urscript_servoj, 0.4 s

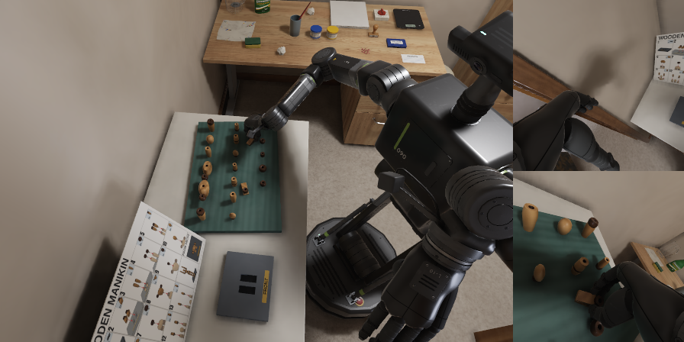R joints -9 67 -13 113 21 -88 103, 331 -508 41, 1 -4 -100, 30 -95 4, 14, tips 14 30 124, 24 58 126, 6 61 124, -10 41 58, -21 41 52. L joints 124 47 -79 99 81 -115 74, 433 262 527, 0 0 -100, -87 -50 0, 96, tips 15 12 123, 21 -106 124, 4 -106 125, -13 -107 122, -28 -104 102. Torso joints 385. Base. Camera 649 271 1050, -22 -51 -83, -91 41 -1
servoj([-0.1517, 1.1675, -0.2208, 1.9783, 0.3686, -1.5428, 1.8000]) # right
rq_move(217) # right
set_thumb([0.014, 0.030, 0.124]) # right
set_index([0.024, 0.058, 0.126]) # right
set_middle([0.006, 0.061, 0.124]) # right
set_ring([-0.010, 0.041, 0.058]) # right
set_little([-0.021, 0.041, 0.052]) # right
servoj([2.1707, 0.8135, -1.3777, 1.7291, 1.4159, -2.0138, 1.2889]) # left
rq_move(0) # left
set_thumb([0.015, 0.012, 0.123]) # left
set_index([0.021, -0.106, 0.124]) # left
set_middle([0.004, -0.106, 0.125]) # left
set_ring([-0.013, -0.107, 0.122]) # left
set_little([-0.028, -0.104, 0.102]) # left
set_torso([0.385])
set_base([0.000, 0.000, 0.0000])

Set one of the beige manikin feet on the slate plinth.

servoj([-0.0599, 1.1938, -0.2232, 2.1065, 0.4224, -1.6295, 1.7083]) # right
rq_move(254) # right
set_thumb([0.016, 0.044, 0.120]) # right
set_index([0.022, 0.049, 0.123]) # right
set_middle([0.006, 0.055, 0.122]) # right
set_ring([-0.011, 0.042, 0.057]) # right
set_base([0.000, 0.000, 0.0002])
